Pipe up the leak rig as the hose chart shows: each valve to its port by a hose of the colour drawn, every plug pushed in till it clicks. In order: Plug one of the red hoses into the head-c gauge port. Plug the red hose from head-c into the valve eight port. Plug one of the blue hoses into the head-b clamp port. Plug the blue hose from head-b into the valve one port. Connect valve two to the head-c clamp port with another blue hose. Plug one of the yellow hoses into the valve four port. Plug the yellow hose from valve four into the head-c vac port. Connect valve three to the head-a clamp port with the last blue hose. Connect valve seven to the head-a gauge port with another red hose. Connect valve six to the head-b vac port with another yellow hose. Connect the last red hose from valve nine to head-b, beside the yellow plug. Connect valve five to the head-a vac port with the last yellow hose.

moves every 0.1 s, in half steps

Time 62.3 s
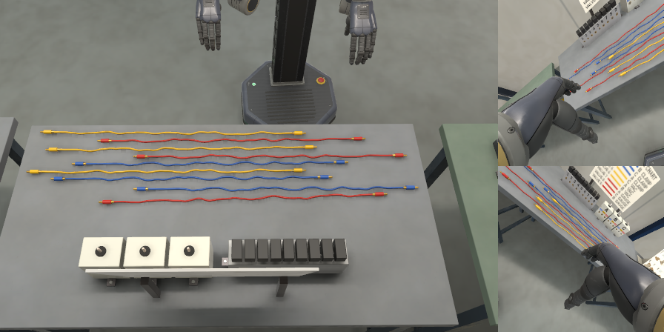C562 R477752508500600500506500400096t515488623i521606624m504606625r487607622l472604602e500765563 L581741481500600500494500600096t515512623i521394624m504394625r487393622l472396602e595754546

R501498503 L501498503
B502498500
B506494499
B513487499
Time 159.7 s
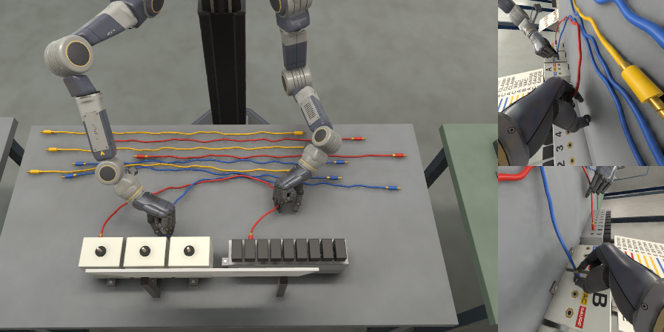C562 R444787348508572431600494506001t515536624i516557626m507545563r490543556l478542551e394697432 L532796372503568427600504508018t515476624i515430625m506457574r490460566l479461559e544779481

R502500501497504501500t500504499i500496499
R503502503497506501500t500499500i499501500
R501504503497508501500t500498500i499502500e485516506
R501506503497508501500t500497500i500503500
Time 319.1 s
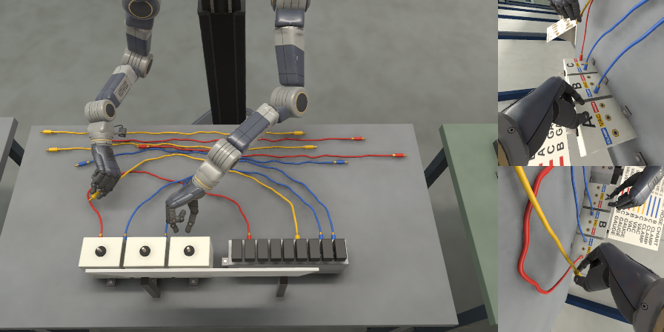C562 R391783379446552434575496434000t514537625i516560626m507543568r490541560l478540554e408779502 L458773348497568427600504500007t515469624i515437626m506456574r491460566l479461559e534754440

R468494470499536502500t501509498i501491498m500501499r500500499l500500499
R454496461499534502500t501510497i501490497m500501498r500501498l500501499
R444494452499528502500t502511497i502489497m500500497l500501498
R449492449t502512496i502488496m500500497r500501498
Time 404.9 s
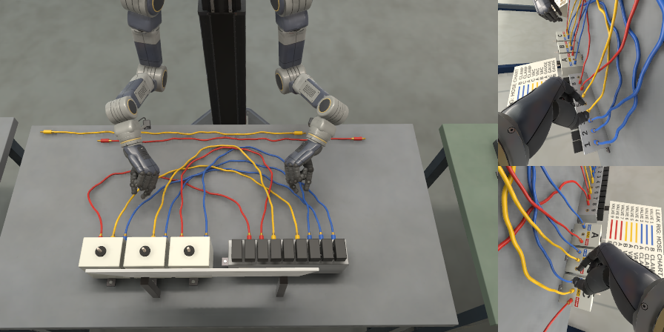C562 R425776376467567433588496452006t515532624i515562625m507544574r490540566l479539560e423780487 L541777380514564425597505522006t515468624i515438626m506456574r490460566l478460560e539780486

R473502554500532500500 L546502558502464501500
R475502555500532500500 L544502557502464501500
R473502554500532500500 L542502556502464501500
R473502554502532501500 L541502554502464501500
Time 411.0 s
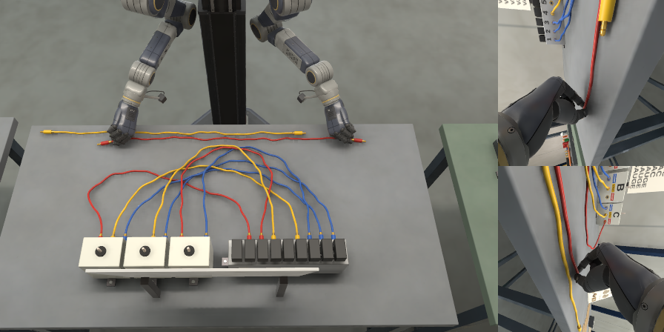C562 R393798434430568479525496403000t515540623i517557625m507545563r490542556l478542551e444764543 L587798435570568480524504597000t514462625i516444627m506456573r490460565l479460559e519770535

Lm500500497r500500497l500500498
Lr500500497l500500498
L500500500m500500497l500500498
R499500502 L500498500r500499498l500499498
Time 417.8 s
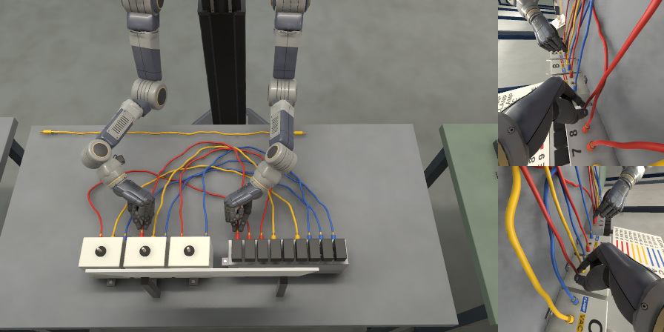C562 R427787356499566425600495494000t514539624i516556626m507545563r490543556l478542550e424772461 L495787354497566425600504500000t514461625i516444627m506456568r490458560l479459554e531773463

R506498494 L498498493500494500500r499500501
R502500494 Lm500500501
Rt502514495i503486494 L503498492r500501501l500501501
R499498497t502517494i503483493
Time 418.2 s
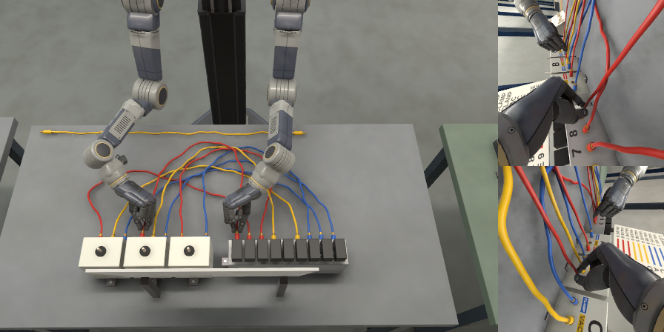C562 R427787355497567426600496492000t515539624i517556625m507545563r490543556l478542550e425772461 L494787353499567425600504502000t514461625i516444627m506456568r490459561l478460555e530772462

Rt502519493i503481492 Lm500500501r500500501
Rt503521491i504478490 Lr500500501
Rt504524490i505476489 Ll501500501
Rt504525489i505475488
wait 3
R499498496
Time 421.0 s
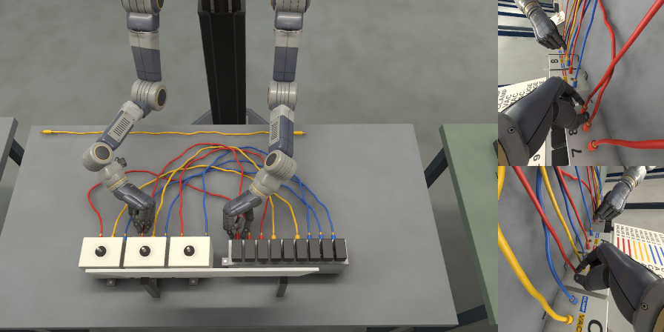C562 R427787353497567426600496492000t515540624i517556626m507545563r490543556l478542550e424771460 L495788348498570428600504501010t515471624i515436625m506456574r490459565l479461559e530769457

Rt501515494i501484493 L503500497504502499500t500501500i500497499r500501501
Rt502518493i502482492 L502498501i500502501
Rt503520492i503479491 Lt500499501
Rt503523490i504477489
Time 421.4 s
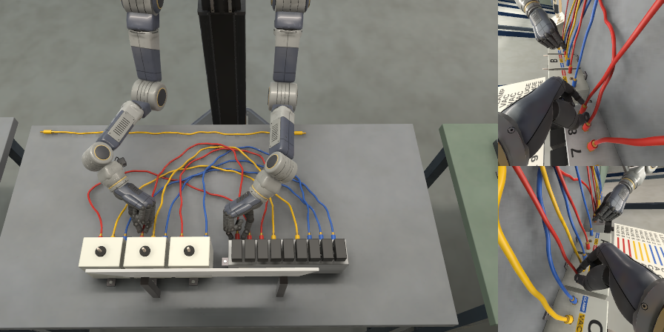C562 R427787353497567426600496492000t515540624i517556626m507545563r490543556l478542550e424771460 L495788348498571429600504500010t515470625i515435626m506456574r490460566l478461560e530768455

Rt504525489i505475488
hold
Lt500494500i501506500
hold
Lt500493500i501507500
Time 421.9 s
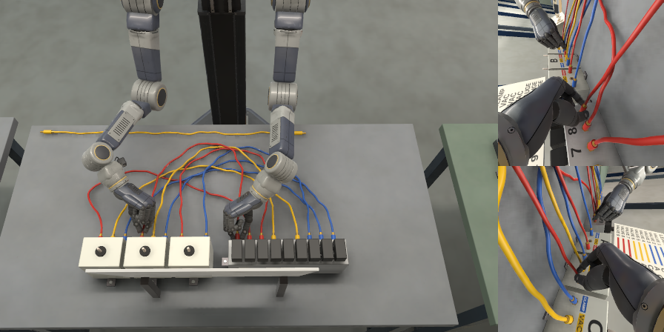C562 R427787353497567426600496492000t514540624i516556625m507545563r490543556l478542550e424771460 L495788348498571429600504500003t515466625i516440626m506456574r490460566l478461560e530768455

Lt500498499i500505499
Lt501487496i502512496m500500499r500500499l501500499
Lt503476490i504523490m500500497r500500497l501500497
Lt504467485i506530485
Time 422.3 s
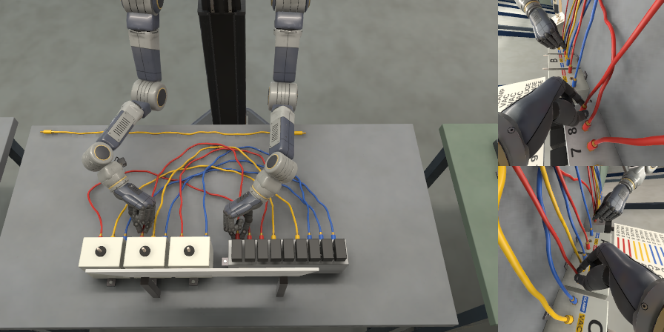C562 R427787353497567426600496492000t514540624i516556625m507545563r490543556l478542550e424771460 L495788348498571429600504500000t515464625i516443626m506456572r490460564l479461558e530768455

Lm500500497r500500497l501500497
L501498498m500500497r500500497l501500498
L501498490t504472488i505527487m500500497l500500498
L501496484t503476490i504523489m500500497r500500497l500500498
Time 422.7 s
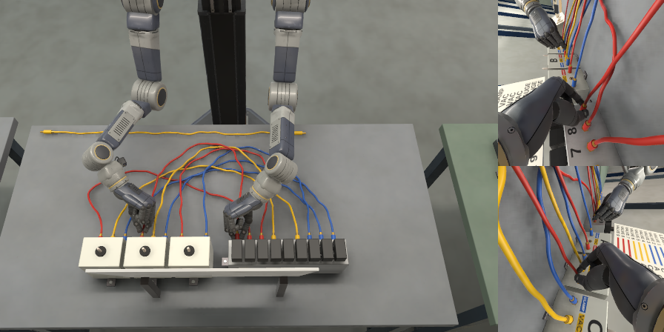C562 R427787353497567426600496492000t514540624i516556625m507545563r490543556l478542550e424771460 L495788347497571430600504500000t516464624i517443626m506456569r490460561l479461555e530768454

L501496477t503473488i505526487m500500497l500500498
L502496475t501470486i504528486m500500497r500499497l500499498
L502496475t500468485i504529485m500500497l500499498
L504496482m500500497
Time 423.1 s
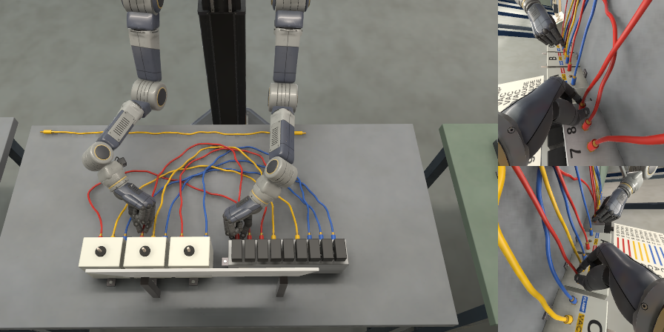C562 R427787353497567425600496492000t514540624i516556625m507545563r490543556l478542550e424771460 L495789345497572430600503500000t519461624i517446625m506456565r491460558l479460553e530766452

L503492499t498471486i505526486r499499499l500499499
L501482509t497476488i504521488m500499498l500499499
hold
Lr500499499l500499499
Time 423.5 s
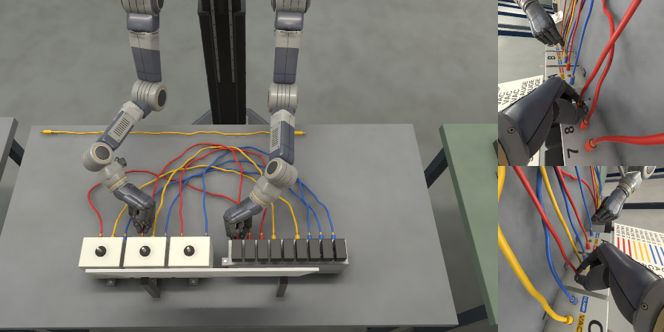C562 R427787353497567426600496492000t514540624i516556625m507545563r490543556l478542550e424771460 L495790345498571430600503500000t519457623i518450623m506455563r490459557l478459552e530766453

hold
hold
L501490504t499488495i502512495
L501496504500500500500t501500500i500500501
L499494510t500502500i499498500r500500501
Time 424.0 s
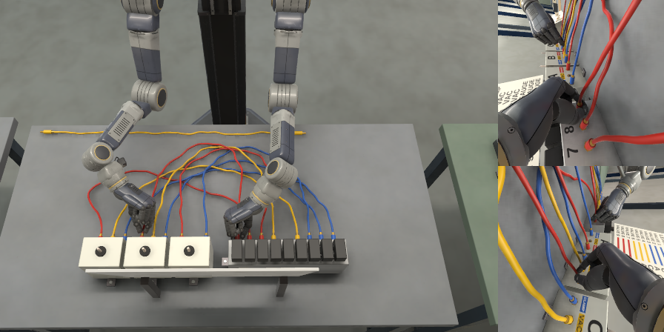C562 R427787353497567426600496492000t514540624i516556625m507545563r490543556l478542550e424771460 L495790345498571430600503500000t519457623i519449624m506455562r490458556l478458551e530766453

L499490515t500503500i499498499
L501488517t499503500i499498499
L501490517497500501500t498506500i499495500m500500502r500501502l500501501
L502492513t497507500i498493500m500503504r500503503l501503503
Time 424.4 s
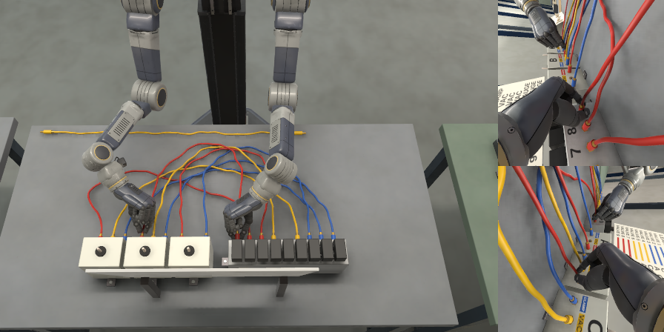C562 R427787353497567426600496492000t514540624i516556625m507545563r490543556l478542550e424771460 L495788347498571430600503500000t519463624i517443624m506455562r490458557l478458551e530768455

Lt496507500i498492500m500501505r500501506l501502506
Lt496506500i498493501m500501508
Lt498502501i499498501r500500503l500500503
Li500501501m500500505r500500502l500500502
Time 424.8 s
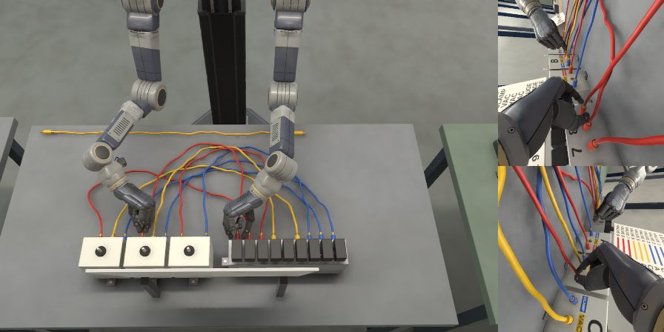C562 R427787353497567426600496492000t514540624i516556625m507545563r490543556l478542550e424771460 L495788348497570429600504500011t515471624i515434625m507457571r490460563l479460557e530768456

Lr500500502l500500502
L502500501t500499500m500500502r500500502
Lr500500502
L502500501l500500501
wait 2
Lt500496500i500505500
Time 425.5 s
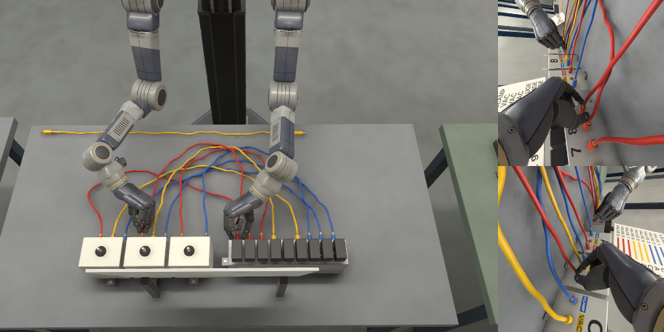C562 R427787353497567426600496492000t514540624i516556625m507545563r490543556l478542550e424771460 L495788348497570429600504500009t515470624i515436626m507457574r490460566l478460559e530768455

Lt500495500i500506500
L501498503i501506500
Lt500496500i501506500
L502498501t500496499i501506498
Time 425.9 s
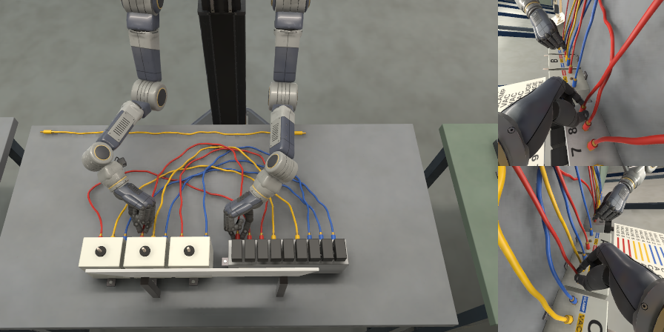C562 R427787353497567426600496492000t514540624i516556625m507545563r490543556l478542550e424771460 L495788348497570429600504500002t515466625i516441626m507457574r490460566l478460559e530768455

L500496494t502485494i503517493m500500498r500500498l501500498
L501496485t503475489i505524488m500500497r500500497
L502494482t503472487i505527486m500500497l501500497
L503494478t502470486i506527486m500500497r500500497
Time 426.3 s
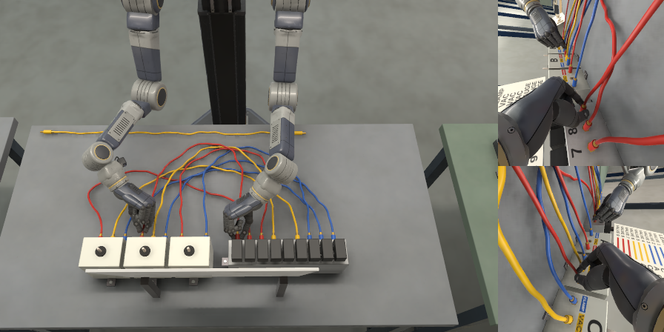C562 R427787353497567425600496492000t514540624i516556625m507545563r490543556l478542550e424771460 L495788347497571430600504499000t517465624i516444625m507457571r490460564l479460557e530767454

L504494476t501471487m500500497r500500497l500500498
L505494478t500472487m500500497r500500497l500500498
L505494491t501471487i506527486m500500497r500500497l500500498
L505494497
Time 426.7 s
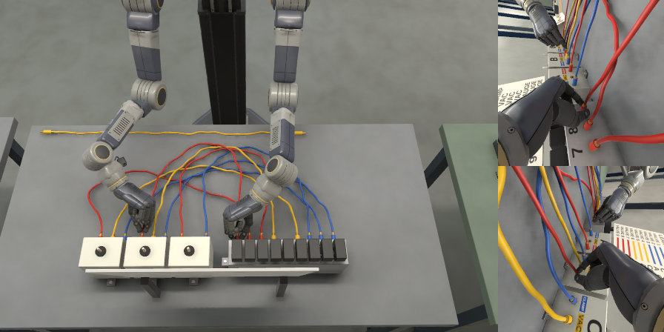C562 R427787353497567425600496492000t514540624i516556625m507545563r490543556l478542550e424771460 L495788346497571430600504499000t518464624i516444625m507456568r490460560l479460555e530766452

L504496499m500500497r500499497l500499498
hold
Lm500500497l500499498
Lm500499498r499499499l500499498
R502498501 L502500501500500500500
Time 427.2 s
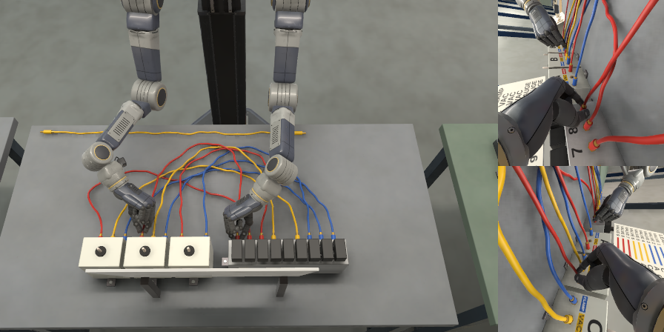C562 R427787353497567426600496492000t514540624i516556625m507545563r490543556l478542550e424771460 L495788346497571429600504500000t518464624i516444625m507456564r490459557l478459552e530767453

hold
L502498501m500499499r500499499
hold
Lt502475490i505524489
Rt503519492i504480491m500500502r500500501l500499501 Lt501489496i502510496
Rt502505497i501493496m499499505r500497503l501498505 Lt500501500i500499500m500501501r500501501
Rt501493500i500504499m499499507r500498506l501497506 Lt500502500i500498500
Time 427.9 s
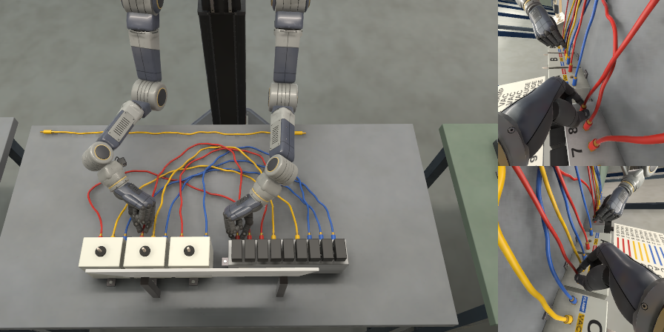C562 R427787353497567426600496492000t514540624i516557625m507545565r490542557l478541552e424771460 L495788346497571429600504499002t518465624i516442625m507455563r490458556l478459551e530767453

Rt501491501i499506500m499499508r500499508l501498507 Lt500503500i500498500
Rt500490501i499508501r500500507l500499504 Li500498500
Rt500494501i499505501m500499504l500500503
R500490506t500498500i500501500m500500502 L501488504t500501500
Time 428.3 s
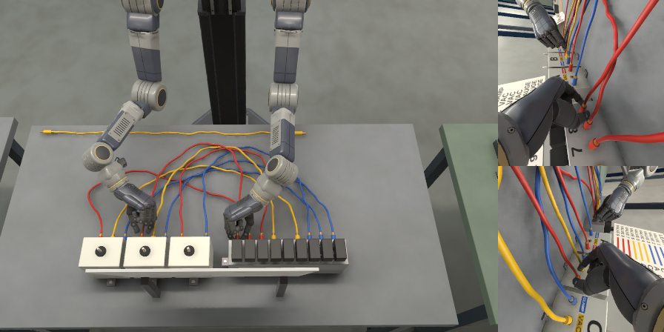C562 R428787352497566425600496492008t515530624i515563625m506544573r490540565l479539559e424771460 L495788346497571429600504500005t517468624i516440625m507455564r490459557l478459551e530767453

R499480510t500501500 L504476508
R491466522 L508462522t499501500i499499500m500501503r500500502l500501503
R481454538 L512452540t498501500m500501505r500499504
R462456557500502500500 L522456562500494500500i499498500r500501505l501502504
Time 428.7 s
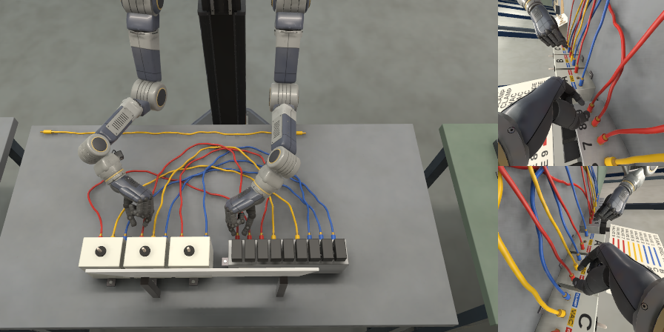C562 R425780357497566425600496492007t515531624i516563625m506544574r490540566l479539559e424772461 L496780350497571429600504500006t517469624i515439625m507456566r490459559l478459553e531768455

R447470571500506500500 L532470582500488500500i500499500m500502504r500501503l501501504
R436488578500514500500 L537486592500480500500m499501504r500500502l500500503
R434498577501522498500 L537496590498472499500r500500502l500500503
R432502577501528498500 L537502584500466500500r500500502
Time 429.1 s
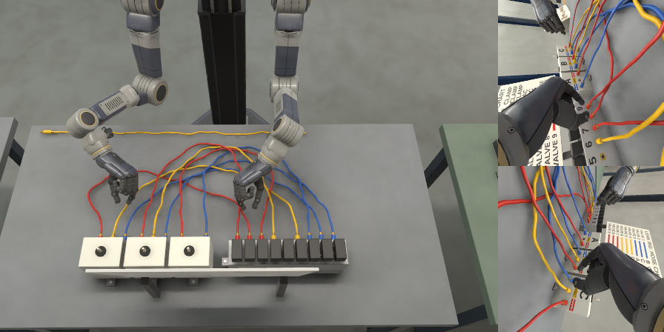C562 R414776371491566426599496484007t515531624i516563625m506544574r490540566l479539559e423776471 L503776366505570429599504511006t516469624i515437625m506458571r490459562l478460557e532777472

R433502575502530501500 L535504579501464498500m500499502r500500502
R435502573502532501500 L532504574501464498500r500500502l500500501
R438502572502534501500 L529504571500466500500m500499502r500500502
R439502568500536500500 L528502568500466500500
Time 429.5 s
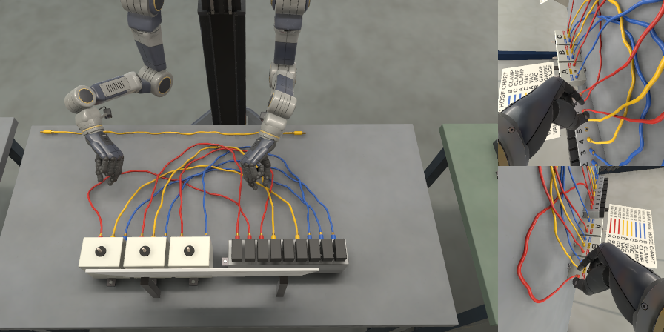C562 R397777389472567431591495459007t515531624i516563625m506544574r490540566l479539559e426780484 L512777385526570433592503539007t516469624i515437625m506457573r490460565l478461559e533781490

R440502566500536500500 L528502566499466497500l501500501
R442502565502536501500 L527502564499464497500
R445502564502536501500 L528502562500464500500
R443504563500536500500 L528504562500466500500
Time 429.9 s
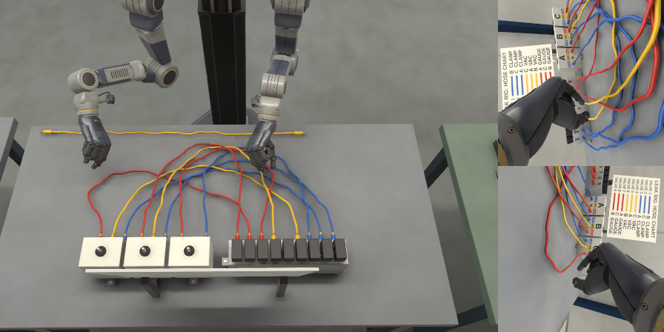C562 R384777404455567442577496436007t515531624i516563625m506544574r490540566l479539559e429781494 L519777399543569442578503562007t516469624i515437625m506457574r490460566l479461560e535781506

R443506563500536500500 L528506562501466498500
R441508563500536500500 L528508562499464497500
R441510565500534500500 L529510565498464499500
R440514566502534501500 L531514565500464500500
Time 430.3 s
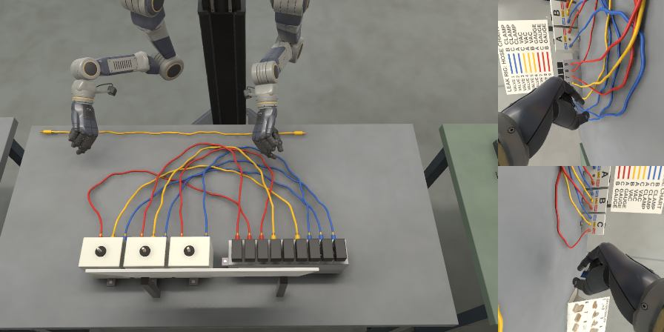C562 R370779418441567455557495418007t515531624i516563625m506544574r490540566l479539559e433781503 L525779413557569455560503580007t516469624i515437625m506457574r490460566l479461560e539778519

R437518568502536501500 L533516566500464500500
R435522569500534500500 L532520570499464497500
R437526570500532500500 L533524572499466497500
R441526565500528500500 L534524570500470500500
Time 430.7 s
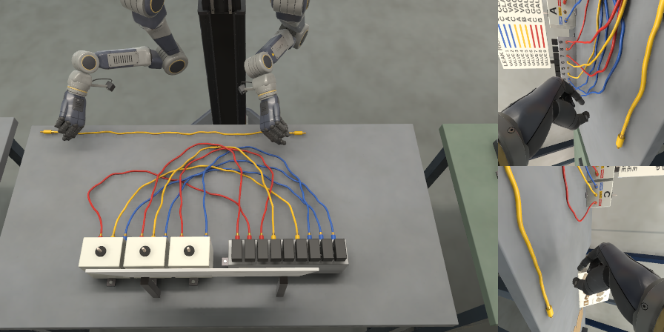C562 R356784433432568472534496406007t515531624i516563625m506544574r490540566l479539559e437780508 L533784428567568471537504593007t516469624i515437625m506457574r490460566l479461560e544773532

R448522556500522500500 L533524566500474500500
R463514542500514500500 L525518551501480498500
R476508528502508501500 L516512533501488498500
R489504513502504501500 L508506515500494500500
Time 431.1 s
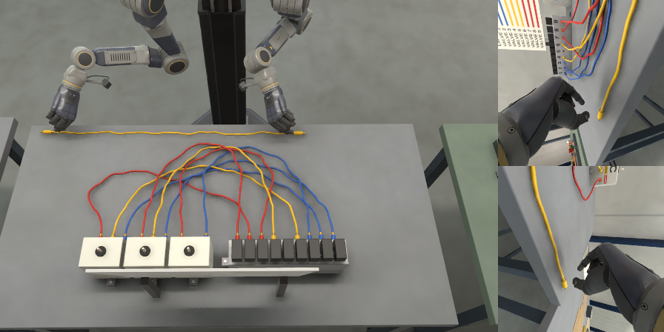C562 R347788443429568480523496403007t515531624i516563625m506544574r490540566l479539559e438780507 L538788440571568481523504597007t516469624i515437625m506457574r490460566l479461560e546766541

hold
hold
hold
hold
R496508501 L499508502
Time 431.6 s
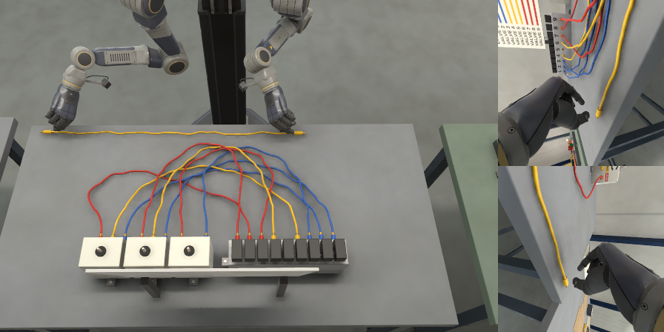C562 R346788443429568481522496403007t515531624i516563625m506544574r490540566l479539559e438780507 L538788440571568481522504597007t516469624i515437625m506457574r490460566l479461560e546766542

R491516501 L499518504500502500500
R489526501500498500500 L499530504500504500500
R491532501 L497536503
R493534502 L497536503
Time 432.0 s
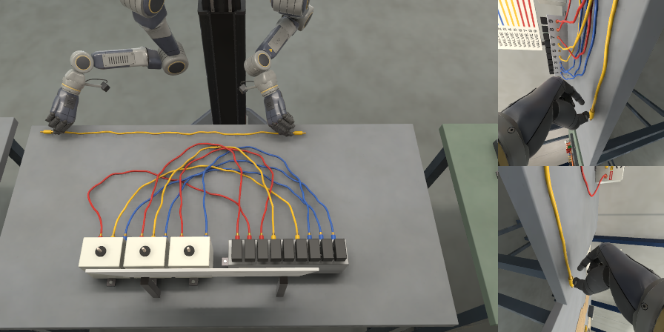C562 R345793443430568480523496403007t515531624i516563625m506544574r490540566l479539559e438780507 L538793441571568480524504597007t516469624i515437625m506457574r490460566l479461560e547765543

R497530501 L499532502
R500522500 L500522500
R502512501 L501512503
R501508503 L501508503
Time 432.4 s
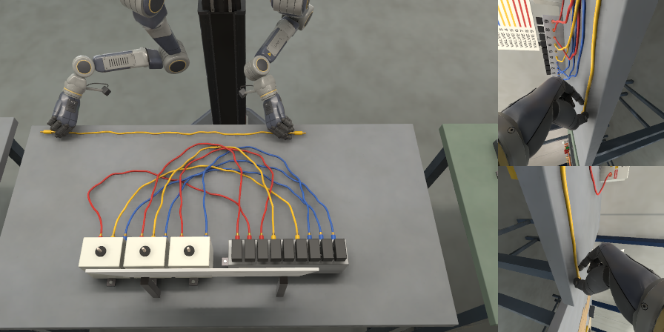C562 R344798443429568480523496403007t513531624i515563625m506544574r490540566l479539559e439780508 L537798441571568480524504597007t513469624i515437625m506457574r490460566l479461560e547764543

Li500501500
Rt503499500 Lt502497500i501506499m500500499r500500499l500500499
Lt503493498i502510497m500500497r500500497l500500497
Rt503503500i500497500 Lt503489497i502513496
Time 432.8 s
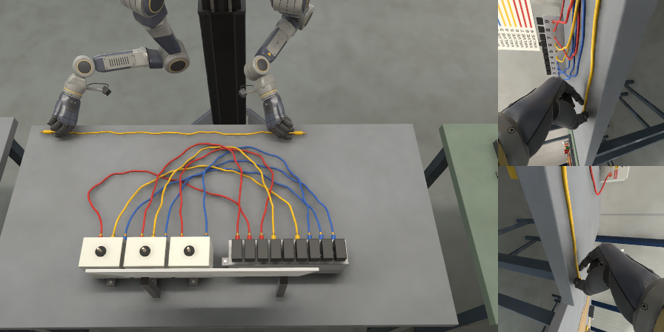C562 R344798443429568480523496403007t513532624i515563625m506544574r490540566l479539559e439780508 L538798441571568479524505597004t514467623i515439625m506457573r490460565l479461559e547764544

Ri500496500 Lt503483494i503519492m500500497r500500497l500500497
Rt502504500 Lt503482493i504520491m500500497r500500497l501500498
R500504500501500498500t502504500i501494500 L499504504m500500497r500500497l501499498
R500500500t502504500i501494500 L499502504i503519492m500500497r500500497l501499498
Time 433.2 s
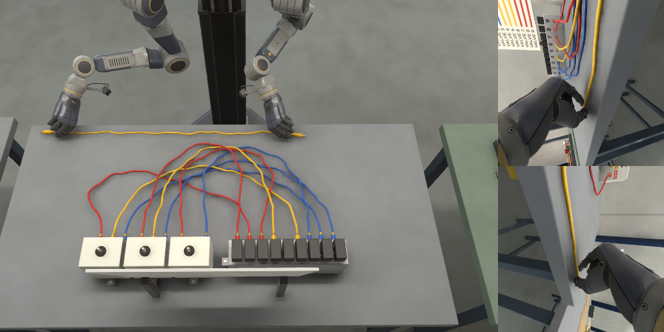C562 R344798443429568480523496403003t513535624i515562626m506544574r490540566l479539559e439780508 L538797440571567479524505597000t517461622i519443624m506457569r490460561l479460555e547764544

Rt502504500i501493499 L497504503t501483493i500520491m500500497r500500497l500500498
R499500502t501504500i501492499 Li501521491m500500497l500500498
Rt501504500i501493499 Lt501482493m500500497r500499497l500500498
Rt501504500i501493499 Lt500481493
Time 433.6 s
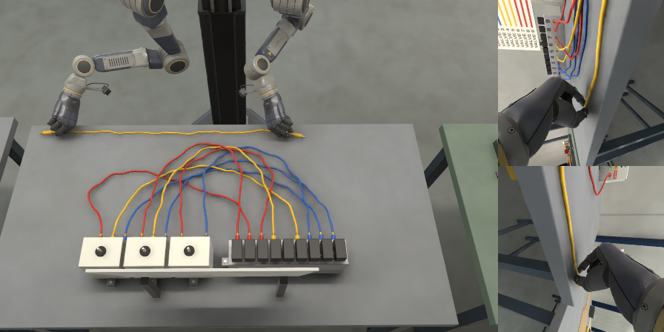C562 R344798443430568480524496403000t514537624i516557626m506544574r490540566l479539559e439780508 L538797440571568479524505597000t517461622i520444624m506457565r490460559l479460553e547765544

Rt501506500i501493499 Lt502481492i502521490m500499498l500499499
Rt501507499i501493498 Lt503480492i504522490r499499499l500499499
Rt501508498i501491498 Lm500499499
Rt502518493i503481493m500500498r500500498l500500498 Lr499499499l500499499
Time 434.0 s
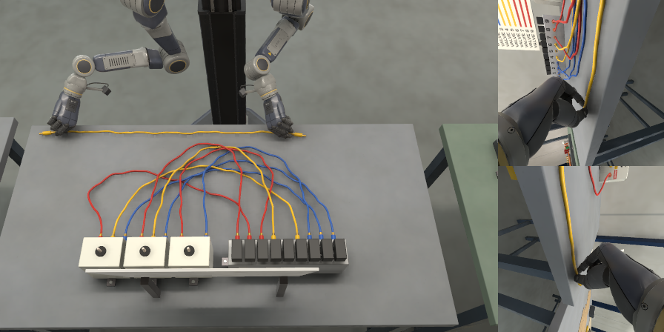C562 R344798444430568480523496403000t514539625i516556627m506544574r490540566l479539559e439780508 L538798441571568480524504597000t515461623i517444625m506456563r490458557l478459551e547765544

Rt504526489i506472488m500500497r500500497l501500497 Lr500498499
Rt504529487i506470486m500500497 Li503523490
Rm500500497r500500497l501501497
Rm500500497r500500497
